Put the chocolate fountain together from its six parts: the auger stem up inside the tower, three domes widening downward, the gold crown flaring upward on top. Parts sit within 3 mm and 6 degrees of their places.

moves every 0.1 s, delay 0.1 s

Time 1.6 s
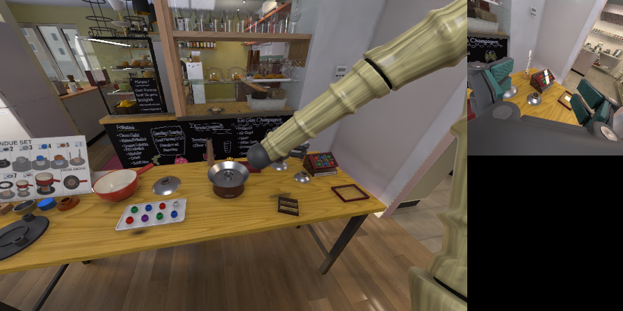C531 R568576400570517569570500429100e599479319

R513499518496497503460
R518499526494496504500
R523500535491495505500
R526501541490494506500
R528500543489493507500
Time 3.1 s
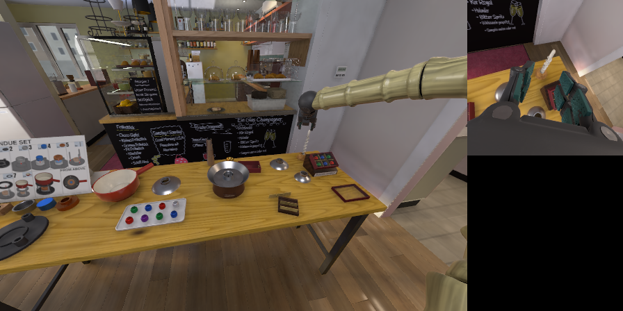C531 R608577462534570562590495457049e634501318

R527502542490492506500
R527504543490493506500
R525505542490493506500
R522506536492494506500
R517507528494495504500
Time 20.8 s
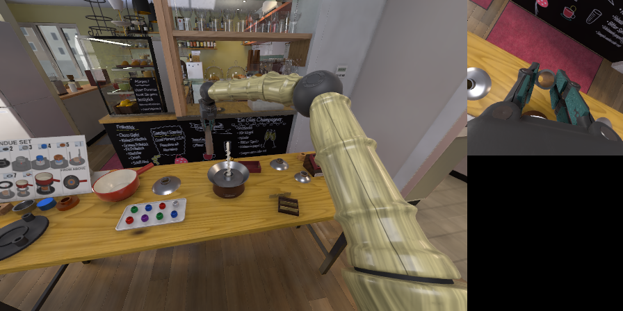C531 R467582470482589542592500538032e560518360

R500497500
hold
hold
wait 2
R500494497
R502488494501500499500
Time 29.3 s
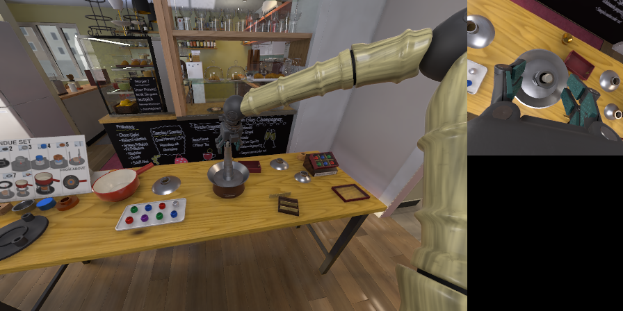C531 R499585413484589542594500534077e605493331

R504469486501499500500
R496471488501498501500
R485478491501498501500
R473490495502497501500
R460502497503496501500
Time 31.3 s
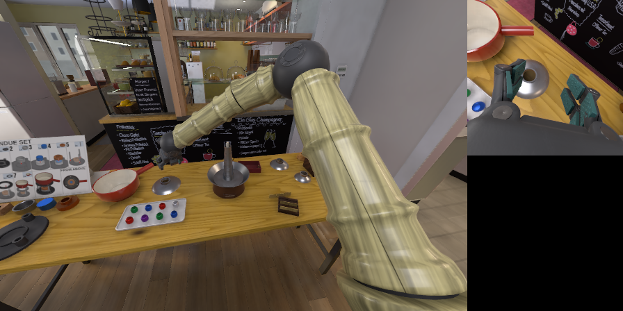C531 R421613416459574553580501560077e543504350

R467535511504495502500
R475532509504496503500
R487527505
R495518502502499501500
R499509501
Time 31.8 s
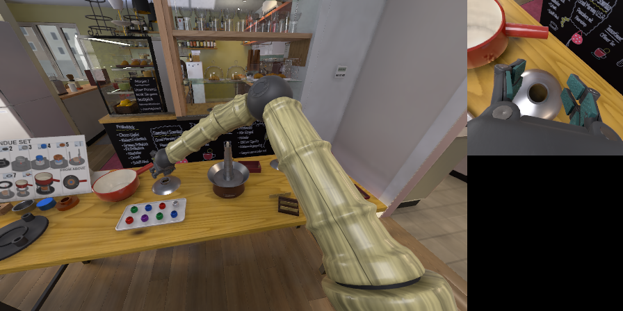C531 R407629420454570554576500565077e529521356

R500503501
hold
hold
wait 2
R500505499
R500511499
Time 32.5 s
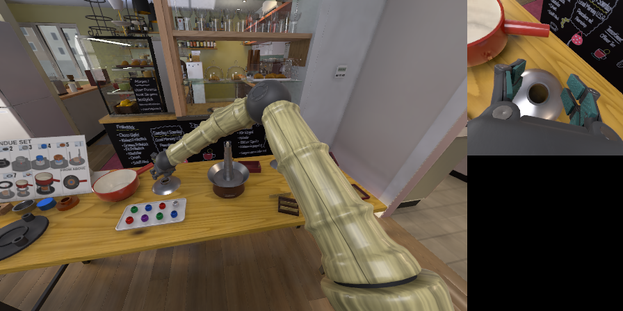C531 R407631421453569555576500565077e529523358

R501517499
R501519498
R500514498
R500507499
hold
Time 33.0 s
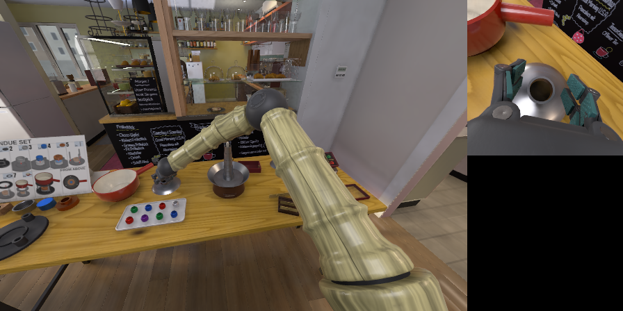C531 R407639420453569555576500565077e529529360

hold
hold
R500500500500500500460
R500500499500500500460
R500500499500500500460
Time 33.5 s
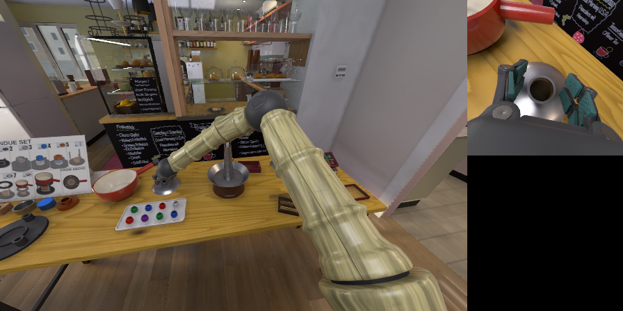C531 R408640420453569555576500565061e529530361

R500499499500500500460
R500499500500500500490
R500499500500500500490
R500499500500500500490
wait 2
R500496499
R500489499
R501480499
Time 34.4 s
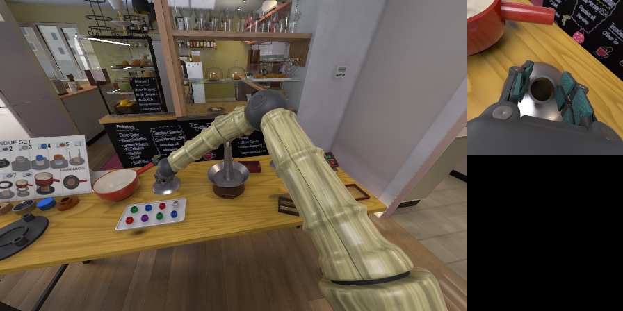C531 R408639420453569555576500565052e529529360

R504470499500502500500
R510460499500503500500
R516454499500503500500e513463484
R521453500500504500500
R524454499499504500500
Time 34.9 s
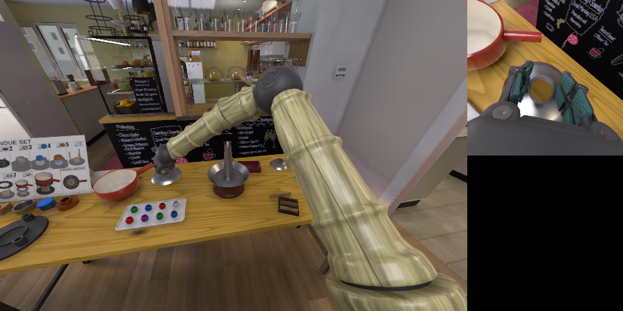C531 R413619420455569557579500562052e533516355

R527456499499504500500
R531457500500504500500
R533459499500504500500
R535460499500504499500
R536462499500505499500
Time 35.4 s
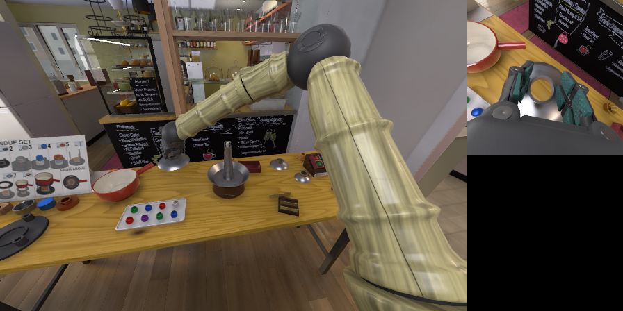C531 R427597419459569559583501556052e549498346

R537464499500505500500
R538465499500504500500e534479481
R541466500500504500500
R541467499499504499500
R542469499499504499500
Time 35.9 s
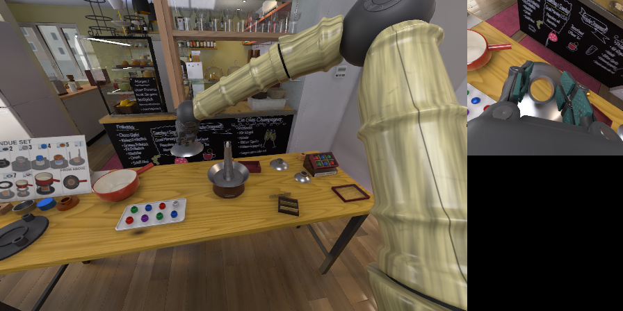C531 R448578419464569563587500550052e568487336

R543471499500505500500
R545473499500505500500
R546476498500504500500
R548481499500504500500
R550487499500504499500
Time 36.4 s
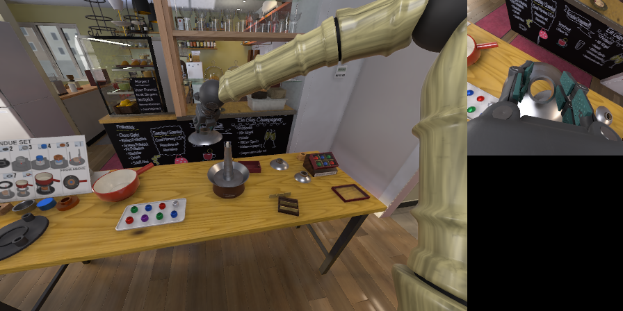C531 R474561418469569565591500542052e589481326

R547495499500504499500
R541507499500504500500
R531521500499504500500
R519532500500504500500
R509534500500503499500
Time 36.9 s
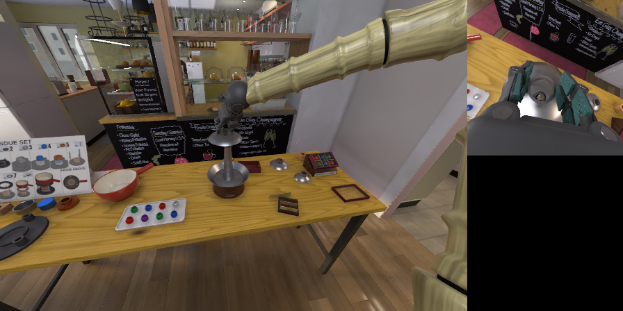C531 R495563418473569567593501536052e607483319

R503527500
R500517500
R500508499
R500503499
R500501499
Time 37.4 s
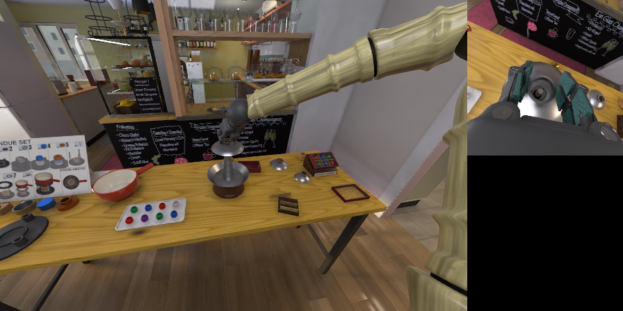C531 R497576418476570568594500534052e606485323

hold
hold
R500500499
hold
R499500500
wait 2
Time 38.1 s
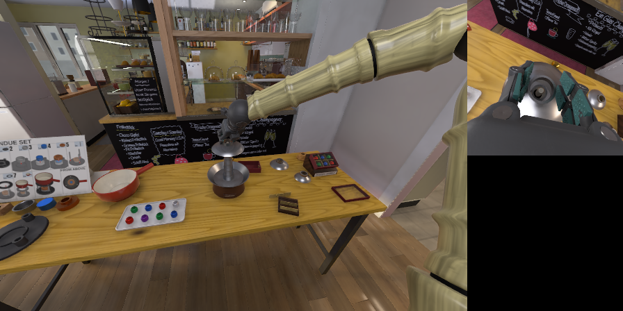C531 R498576418476570568594500534052e606485323

R500499499
hold
R500501498
R500504496
R499509496501500499500
R499517498501500497500
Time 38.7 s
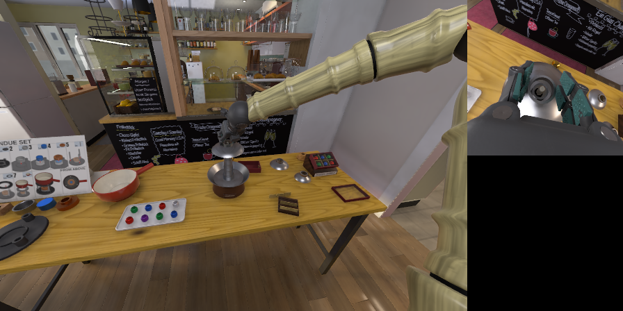C531 R498578417476570568594500534052e606486323

R498524500501500496500
R498527500502500496500
R498526499502500496500
R498523498501500496500
R499517499501500497500
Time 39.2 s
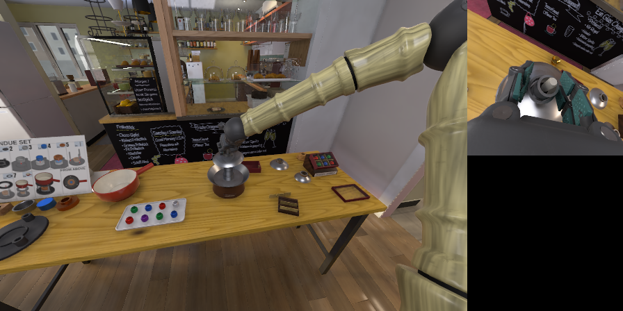C531 R497592417481569570594492534052e600488329

R499512499
R500508499
R500507499
R500505500
hold
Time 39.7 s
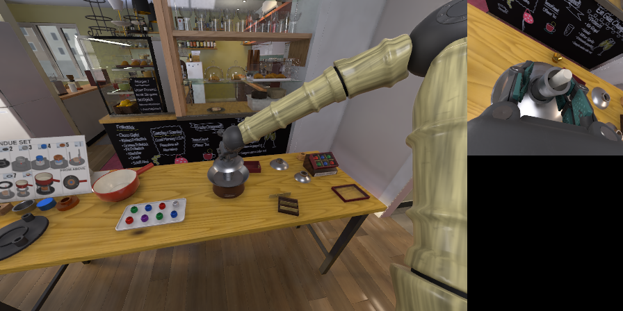C531 R496598417482569570593490534052e598491333

hold
hold
R500500499499500502500
R501502500499500504500
R502505500498500506500
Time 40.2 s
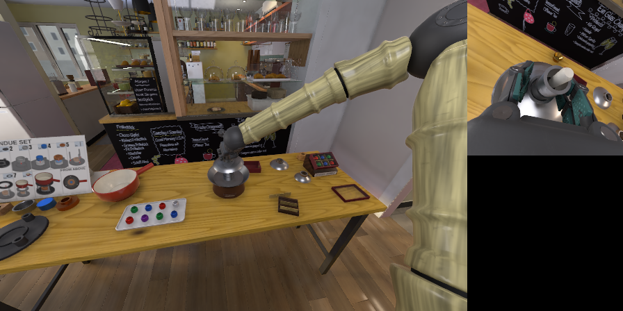C531 R497598417481569569594492534052e599492334

R502508500498500507500
R501514500498500505500
R500520500
R499516500
R499510499
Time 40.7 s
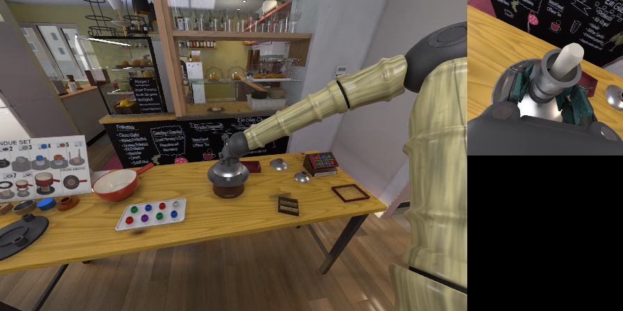C531 R498606417475570567594501534052e604499337

R500503499
hold
hold
R500500500500500500521
hold
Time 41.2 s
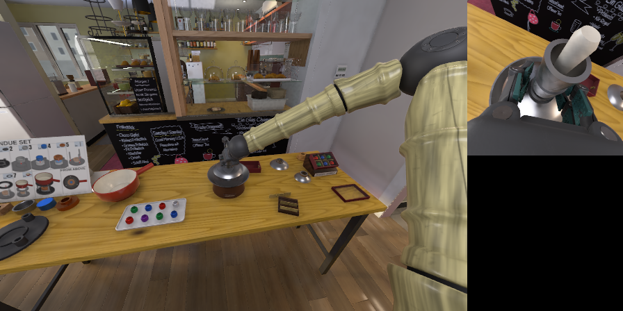C531 R498608417475570567594500534052e604500339

hold
hold
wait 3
R500498498
R501496495
R504490488
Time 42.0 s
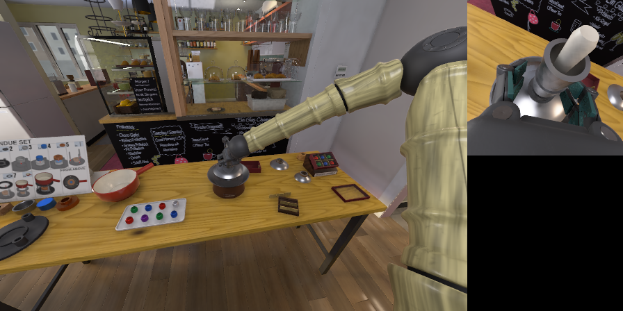C531 R498607416475570567594501534073e604500338

R506483481
R508477474e511481477
R510475472
R511477478500501499500
R515482486499502499500
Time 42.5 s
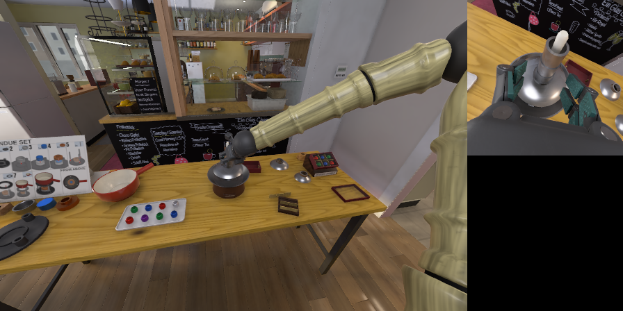C531 R502596405475569568594500534073e611493329

R525491494498503500500
R536500500498504500500
R544508510499505500500
R546514518498506500500
R544517524498506499500
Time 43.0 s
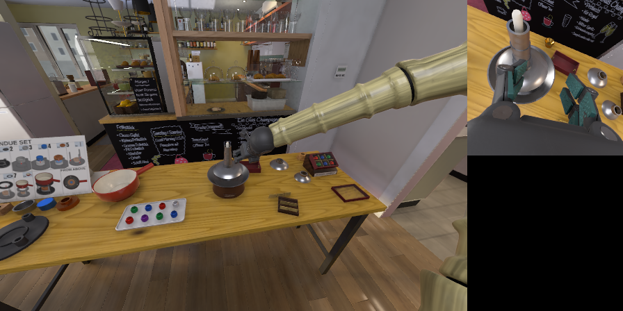C531 R518595404479571568596501528073e623493320

R542517528498506499500
R540518531498506499500
R539518533499506499500
R536518535499506500500
R535517536498506500500
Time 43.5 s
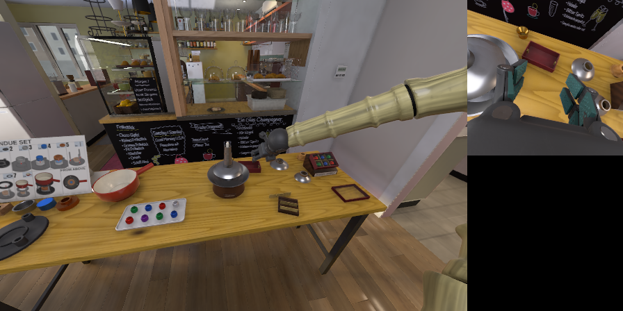C531 R543606422488574567599501516073e633501320

R534517537498506499500
R532517539499506499500
R532518539499506500500
R531517540499506500500
R530516541498506499500
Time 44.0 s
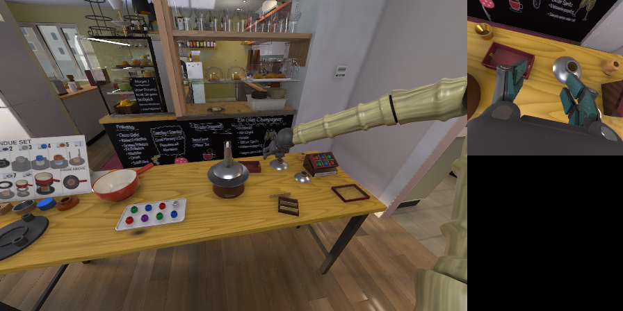C531 R562616443495576565600501505073e633509327

R528516542498506499500
R526517542499506500500
R526517541499505500500
R522516537499505499500
R517514532499504499500
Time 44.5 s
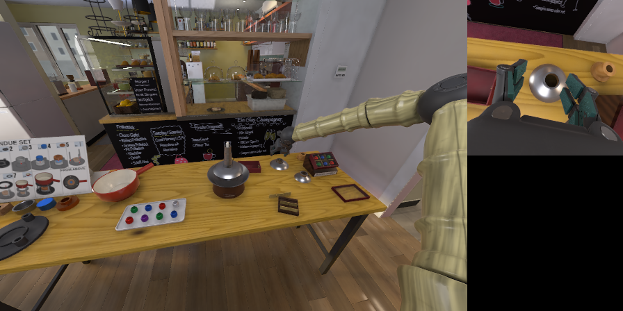C531 R577625466503578562600501495073e626518338

R510513521500503500500
R505511511
R501507504
R499504501
hold
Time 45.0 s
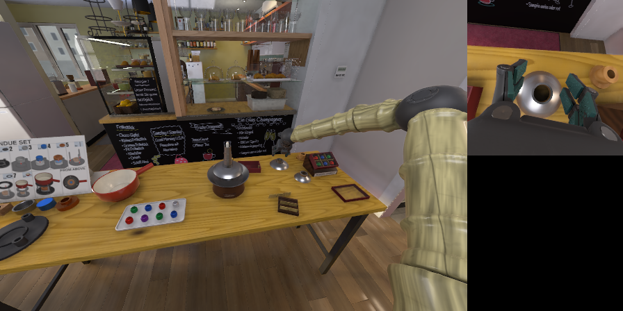C531 R582631474505579561600501491073e623525345

hold
hold
hold
R500504499
R502510498
R503516497
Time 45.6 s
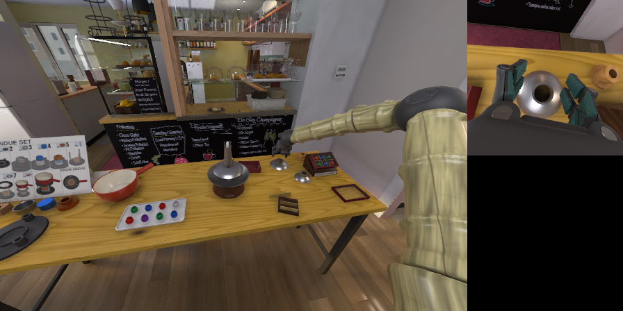C531 R582633474505579561600501491073e623525345

R503518496
R502513497
R501506499
R500501499
hold
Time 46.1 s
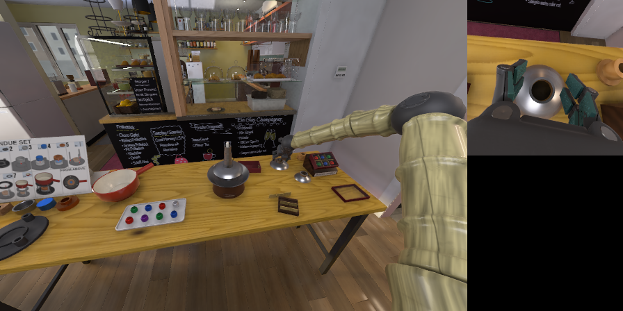C531 R584640473505579561600501491073e623528346

hold
R499499500
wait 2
R499499500500501500460
R499499500500501500460
R499499500500500500460
R500500499500500500460
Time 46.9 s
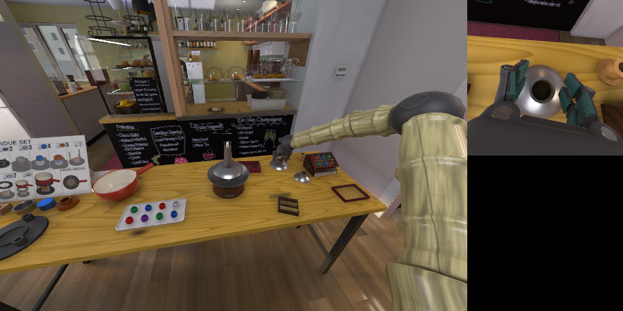C531 R583640473505579561600501490057e623528346

R500500499500500500490
R500500500500500500490
R500500500500500500490
hold
R499498500
R499496500
R498489499500499500500e499492497
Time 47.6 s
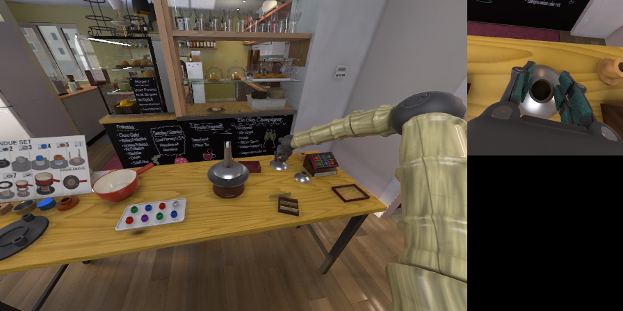C531 R584640473505579561600501490047e623528346

R497479496
R492469491500498500500
R486462484500496499500
R480458479500495499500
R475458475500495500500
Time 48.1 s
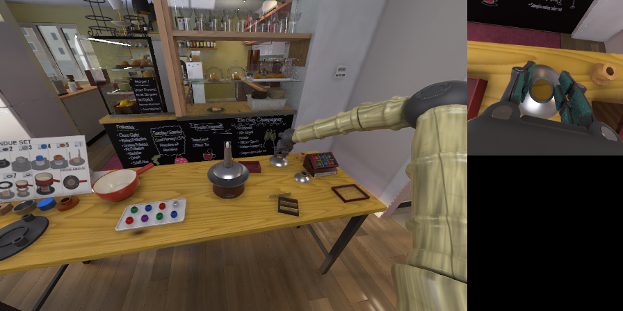C531 R580628469503579562600500494047e625520341

R473460474499496500500
R472461474499495500500
R470462474499495500500
R469463474500495500500
R469465475500495500500
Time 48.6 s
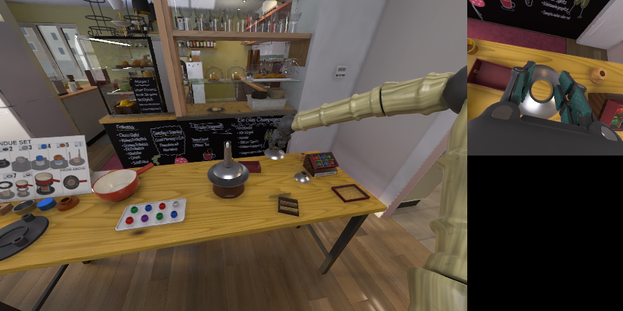C531 R568608457498579562600500503047e628507330

R467465475500495500500
R466465475499495500500
R465466475499495500500
R464467477500495500500
R462468477500495500500
